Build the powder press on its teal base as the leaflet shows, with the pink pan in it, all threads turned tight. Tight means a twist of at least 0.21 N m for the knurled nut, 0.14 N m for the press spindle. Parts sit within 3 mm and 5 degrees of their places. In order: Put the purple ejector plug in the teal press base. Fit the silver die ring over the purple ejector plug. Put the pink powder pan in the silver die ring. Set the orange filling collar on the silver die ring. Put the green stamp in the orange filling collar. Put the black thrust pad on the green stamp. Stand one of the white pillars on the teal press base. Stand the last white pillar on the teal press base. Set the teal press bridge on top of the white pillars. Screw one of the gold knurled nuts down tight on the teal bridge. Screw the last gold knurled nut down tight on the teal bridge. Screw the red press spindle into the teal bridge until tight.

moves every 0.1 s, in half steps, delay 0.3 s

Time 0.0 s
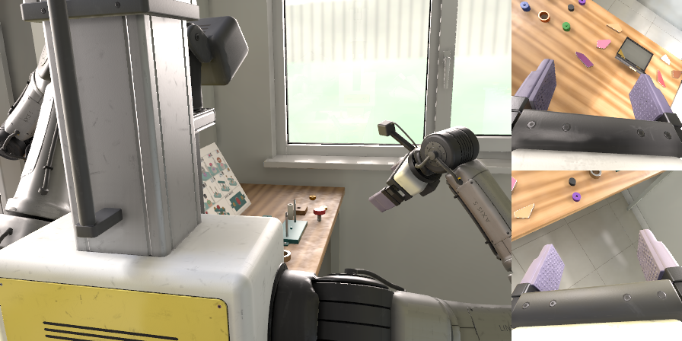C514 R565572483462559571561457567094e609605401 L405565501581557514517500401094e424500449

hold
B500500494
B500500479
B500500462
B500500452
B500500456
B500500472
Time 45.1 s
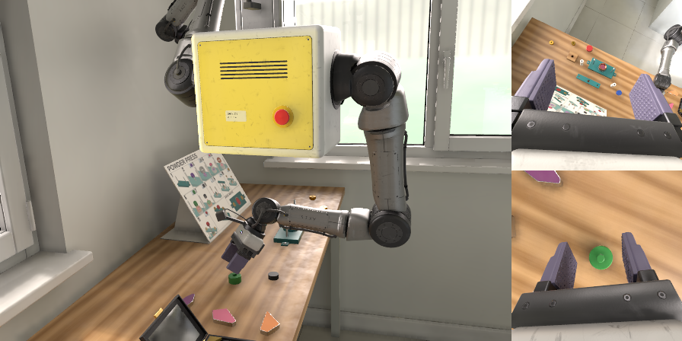C514 R474643544440578483473500596058e579608527 L464503653582557502502500400094e476438600

R500526500
R500516500
hold
hold
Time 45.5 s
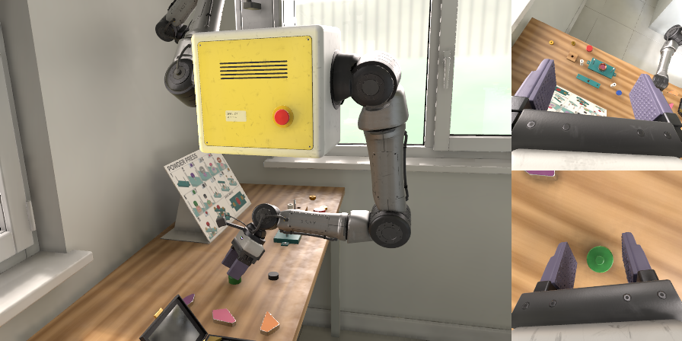C514 R474648544440578483473500596055e579608526 L464503653582557502502500400094e476438600

R500500500500500500479
hold
hold
hold
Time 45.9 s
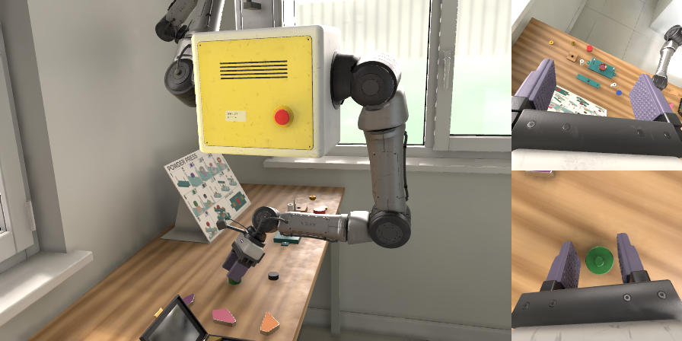C514 R474649544440578483473500596044e579608526 L464503653582557502502500400094e476438600

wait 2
R501466502500500500504
R504432509500502500500
R512410528500508500500
R522406546498514500500
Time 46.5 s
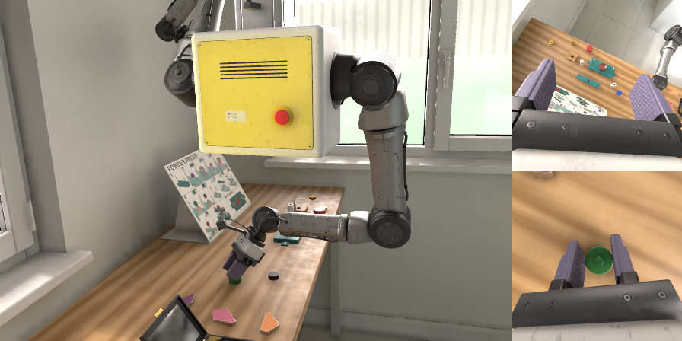C514 R474649544440578483473500596034e579608526 L464503653582557502502500400094e476438600

R534412566498518500500
R540424582500522500500
R546438591500526500500e523488526
R547448596500528500500e521486525
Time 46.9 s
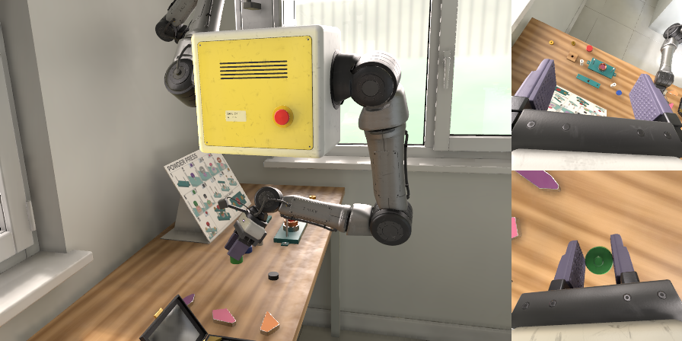C514 R476633549439578486478500597034e581607529 L464503653582557502502500400094e476438600

R550460600500528500500e524484528
R553468605500526500500e525482533
R555476608500526500500
R555482608500526498500
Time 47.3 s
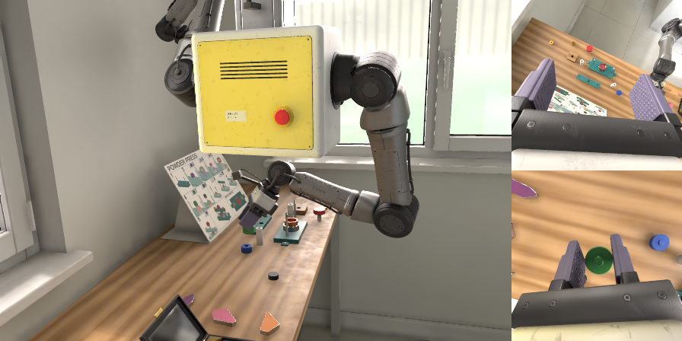C514 R485619566438578496495501600034e586605535 L464503653582557502502500400094e476438600

R555490608502528499500
R555496608502528500500
R555506606500526500500
R555514606500526500500
